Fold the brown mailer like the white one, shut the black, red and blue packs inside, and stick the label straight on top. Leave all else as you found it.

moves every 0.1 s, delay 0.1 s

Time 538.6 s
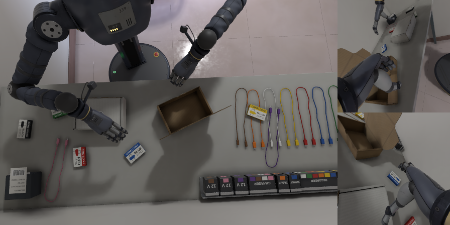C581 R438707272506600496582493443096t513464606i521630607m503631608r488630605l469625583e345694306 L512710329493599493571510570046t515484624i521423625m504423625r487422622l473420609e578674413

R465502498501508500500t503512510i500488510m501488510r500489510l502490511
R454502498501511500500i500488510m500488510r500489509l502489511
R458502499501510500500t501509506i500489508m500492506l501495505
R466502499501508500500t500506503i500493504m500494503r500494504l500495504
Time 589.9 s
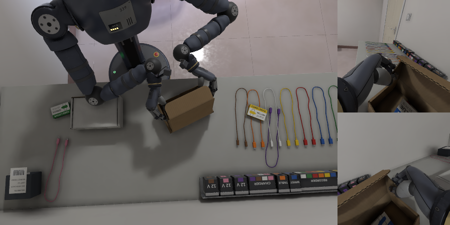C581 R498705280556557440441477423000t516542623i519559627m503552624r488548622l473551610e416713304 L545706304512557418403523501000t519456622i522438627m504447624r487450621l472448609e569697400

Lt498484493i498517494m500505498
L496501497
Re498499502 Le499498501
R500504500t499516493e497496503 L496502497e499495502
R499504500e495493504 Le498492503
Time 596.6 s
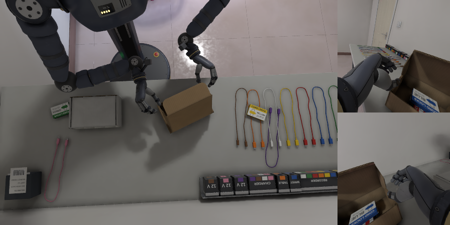C581 R484714290569547445460462417028t515525625i521569626m503568625r488568622l473570610e385697315 L547713321499551414408532520028t515475624i521431625m504431625r488432622l472429609e570664422

R486497483506493511500e477482479 L528498506516509504500t500497500i500503500m500504500r500503500l500503500
R493493480506493511500 L528499499513512501500
R500490479506493511500 L526500490508514497500
R505487479505493510500 L521501482503516495500t500499500i500499500
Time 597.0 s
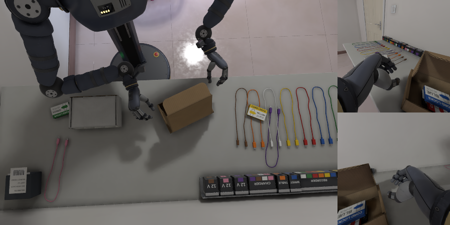C581 R481711282564564458477464409028t515525625i521569626m503568625r488568622l473570610e378690307 L559714320483566427414526543022t515472624i521434625m504435625r488434622l472432609e575648427

R506484480505493510500t500492500i500508500m501509500r500509500l500509500 L516501478500517493500t501494499i500502500m500502500
R506481483506493511500t500486500i500514500m501515500r500515500l500515500e502480478 L515501476498517492500t500499500m501500500
R504480488506494510500r500513500e504480479 L514501477498517493500t500495499m500502500
R504479494505494509500l500507499 L513501478499516493500t501488497i500506499m500503499
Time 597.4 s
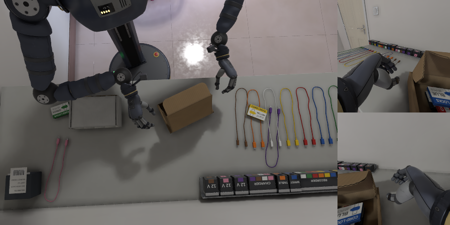C581 R483705276559575469489469406052t515514625i521580626m504581626r488581622l472584610e379682298 L564714311474567431428534560018t515469624i521436625m504436625r488434622l472432609e575649425

R503480497504494508500 L511500480499514494500t500502501i500500501m500499500e496516496
R502483499503495507500 L508500484499511495500e490527503
R501487500503497506500 L504501488499509496500i500497501e484536507
R501488501503497505500 L504500489499508497500e476546508
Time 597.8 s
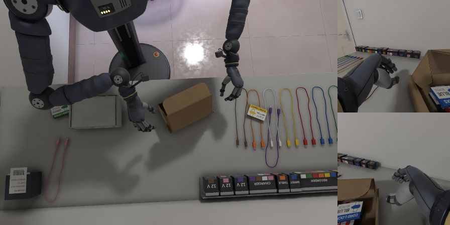C581 R484697276551583478500474403057t515511625i521582626m504583626r488583622l472585609e381677293 L568715304466569436444540573019t515470624i521436626m504435625r488435622l472432609e571659425

R501488500502497504500 L507499489499507497500e466557505
R501484500503496506500 L512502489500508495500e462559494
R503479501505495508500 L513504484499512494500e470547477
R505476501506493510500 L511505478498516493500e482531462
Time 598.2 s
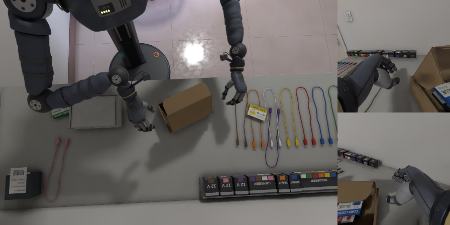C581 R484691276546587484507478403057t515511625i521582626m504583626r488583622l472586609e384671289 L571716299463571440456543579020t515471625i521435626m504435625r488435622l472432609e558682422

R507478502506493511500 L508505475498518492500e492518456
R509481503505493511500 L505508476498518492500
R511485505505493510500 L501510477499517492500
R513488506506493510500 L498511477499517492500
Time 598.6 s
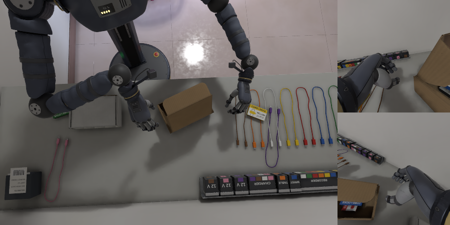C581 R487683278532594495520488403057t515511625i521582626m504583626r488583622l472586609e392664283 L574720289456574449483549585020t515471625i521435626m504435625r488435622l472432609e555687403

R516491508506493511500 L495513478499517492500
R519494509505493511500 L491513480498517492500
R521498509505493510500 L487511483498517492500
R523501511506493510500e531488499 L483509486499517492500
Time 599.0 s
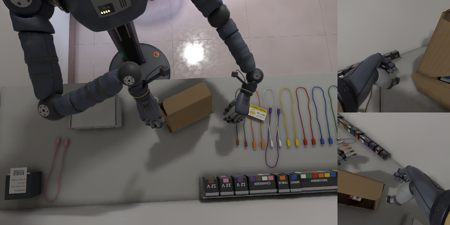C581 R496681282515599507532502405057t515511625i521582626m504583626r488583622l472586609e405659282 L569726280452578460514552584020t515471625i521435626m504435625r488435622l472432609e555684384

R524502512506493510500 L479507488499517492500
R524503512505493510500e534486502 L476506489499517492500
R525504512505493510500e532481501 L475505490499518492500
R529503510505494510500e536480504 L475505490499518493500
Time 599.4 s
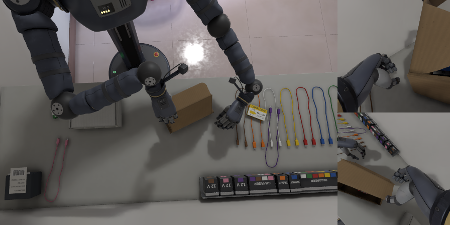C581 R506683288499599516540515410057t515511625i521582626m504583626r488583622l472586609e419653282 L558728276453583471541550576020t515471625i521435626m504435625r488435622l472432609e553679370

R534503509505494509500e540485510 L475505490499517493500
R538503507504496506500e540488514 L474505491499517492500
R539501504e536482513 L474505494499517492500
R529500501500499500500e524484509 L473505496499517493500
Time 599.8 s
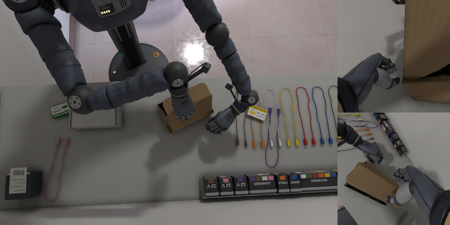C581 R520684290490597521543523413057t515511625i521582626m504583626r488583622l472586609e435646287 L549731273456587480562546564020t515471625i521435626m504435625r488435622l472432609e548673357

R513500500e510489503 L473504497499517493500
Re501498500 L479503498499513494500
L490501499500506497500
L498500501
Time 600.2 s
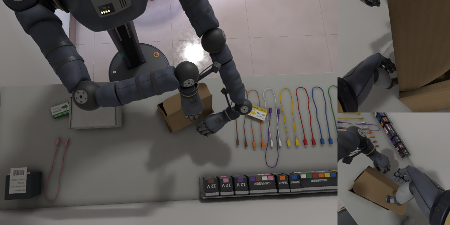C581 R523684290490597520544523413057t515511625i521582626m504583626r488583622l472586609e438643288 L541732273460591486575541551020t515471625i521435626m504435625r488435622l472432609e544670350

L501499501500500500500
hold
hold
hold
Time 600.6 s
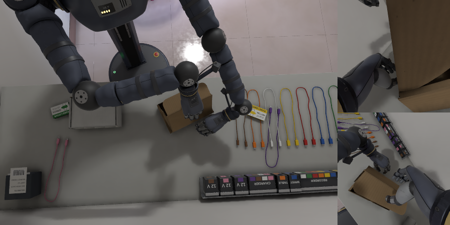C581 R523684291490597520544523413057t515511625i521582626m504583626r488583622l472586609e438644288 L541732273460591486576541551020t515471625i521435626m504435625r488435622l472432609e544670351

R499500499
R499500499
R500500499
hold
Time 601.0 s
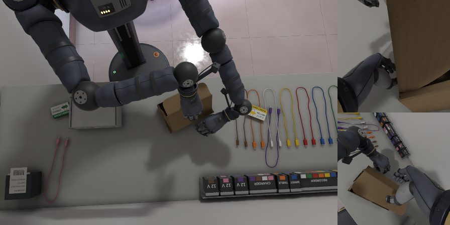C581 R523684290490597520544523413057t515511625i521582626m504583626r488583622l472586609e438644288 L541732273460591486575541551020t515471625i521435626m504435625r488435622l472432609e544670351

hold
R499501500 L499500500
R499510502e499499499 L493502503
R498520504499501500500e497499498 L487504506
R495524509497501499500e495505498 L489503505
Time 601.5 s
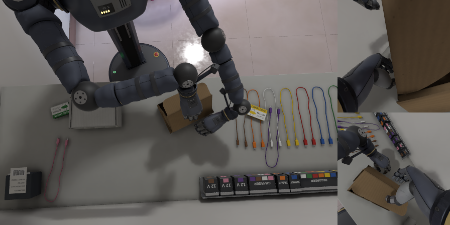C581 R522689291490598519543522412057t515511625i521582626m504583626r488583622l472586609e437643288 L538733274460591487576541551020t515471625i521435626m504435625r488435622l472432609e545674355

R492523515495500497500t500501500i500499500m500499500r500499500l500498500e492511498
R491524518493500497500 L499499500
R491523517492500496500l500499500
R493521514488500494500t500502500
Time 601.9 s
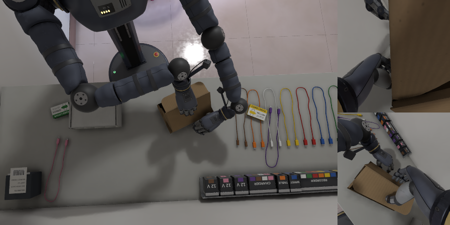C581 R519699298496600509544509411056t515511625i521582626m504582626r488582622l472584609e434649287 L537733274460591487575541551020t515471625i521435626m504435625r488435622l472432609e546676357

R495518510485500493500t500501500r500499500l500499500
R496518508483500492500t500506500i500497500m500498500
R496518506482500491500t500509499i500495499m500497499r500494500l500495500
R497518505482500491500t500507499i500497499m500498499e504509506 Lt500501500
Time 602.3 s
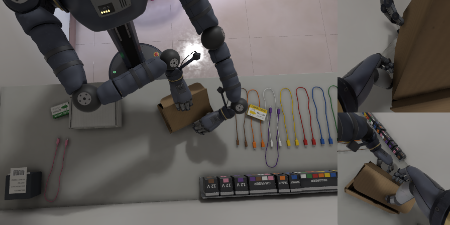C581 R518705300507599487544485411052t515513625i521579625m504581625r488580622l472582609e433654289 L537733274460591487575541551020t515471625i521435626m504435625r488435622l472432609e546676357

R498518503482500492500t500507499i500496499m500497499r500494500l500494500e504516509
R499519501482500492500r500496500e501525512
R499522501484500493500t500506500r500499500e498531514
R498525503490500495500i500498501r500499500e494534516
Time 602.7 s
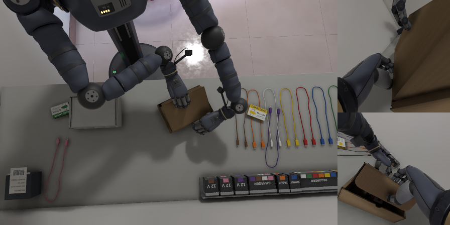C581 R517713301519590462540457419046t515516624i521576624m504578624r488575622l472576609e434663293 L537733274460591487576541551021t514472624i521435626m504435625r488435622l472432609e545676357

R497526506497501498500e491534516
R498518503t501507499i500497500m500498500l500498500e493523511
R500509499
R500503497500500501500i500498500 Lt501499500
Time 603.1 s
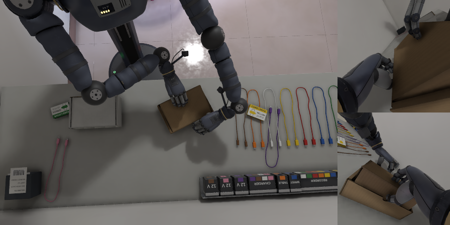C581 R516719303520590460539456419047t514515624i521576625m504578624r488574622l472575609e431672297 L537733274460591487576541551021t514472624i521435626m504435625r488435622l472432609e546676357

Rt502508499
Rt501506500i500500501m500499501r500499500
Rt501504500
R500502498502500501500t501503500
R499502500508500504500t500501500m500500499r500501500
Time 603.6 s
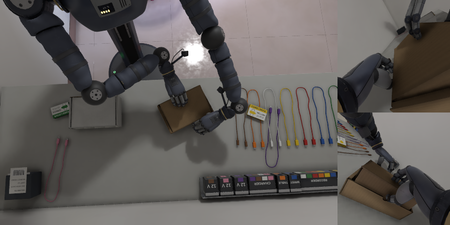C581 R516719303519590462540457419047t515515624i521576626m504578625r488574622l472574609e431672297 L537733274460590487576541551021t514471624i521435626m504435625r488435622l472432609e546676357

R498502502514500508500t500500499r500501500 Lt502500500
R498503503518500509500t500497500i500502500m500501500r500502500l500502500
R498504504518500509500t500499500i500499499m500499500r500501500l500501500
R498506503518500509500t500498500i500500499m500501500r500502500l500502500e498497497
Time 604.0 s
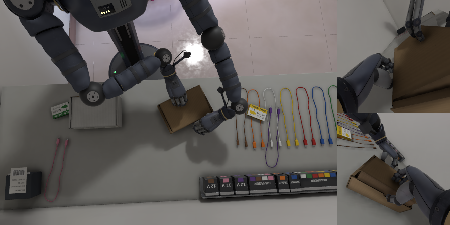C581 R515720305509598482544480412050t515514624i521579626m504580625r488575622l472575609e429672296 L537733274460591487576541551021t516471624i521435626m504435625r488435622l472432609e546676357

R499507502518499509500t500494500i500506499m500505500r500508500l500507500
R499508500518500509500i500508500m500507500r500509500l500512500 Lt499500500
R500509500517500508500t500496500i500507500m500507500
R500506500511500505500i500505500m500506500
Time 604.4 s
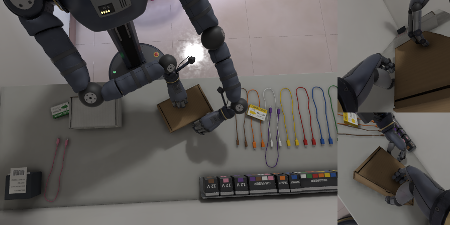C581 R514723307497600508545508411061t515509624i521584625m504585624r488584622l472586609e429671296 L537733274460591486575541551021t516471624i521435626m504435625r488435622l472432609e546676357

Rm500501501
Rr500501500
Ri501502501
R499503499t500506500i501497501m500496501r500496500l500495500 L502500499t500503500i500497500m500497500r500498500l500498500
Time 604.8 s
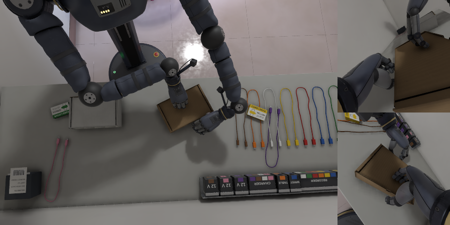C581 R514723307496599511545511411062t515509624i520585625m504587625r488585622l472587609e429671296 L537733274460591486575541551021t515471624i521435626m504435625r488435622l472432609e546676357

R494485498501499501500t500513501i501488501m500488501r500488500l500488500 L507498496
R487467496500498501500t500513500i500488500r500488500l500488500e491485486 L513496494m500498500
R471468491499495500500t500511500i500488500m500488500r500488500l500488500e473485479 L515493497
R455484487499491499500t500503500i500493500m500495500r500495500l500495500e453491477 L515492502
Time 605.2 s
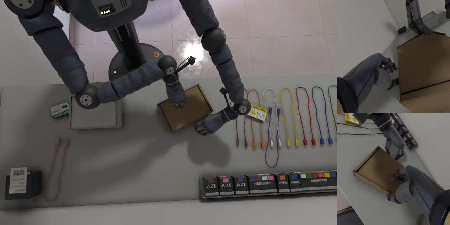C581 R508713305495599510548511413037t515522624i521573626m504574626r488572622l472574609e424667290 L542732273459590486575542551026t515474624i521433626m504433625r488433622l472431609e545670351

R446494484499490498500t500502500i500494500m500495500r500495500l500496500e439494479 L515492506
R445495483498490498500t500503500m500495500r500498500 L514491506
R445496484498490499500t500503499i500497499m500499499 L515492507
R446497485499490499500t501513497i500493498m500497499 L515492508
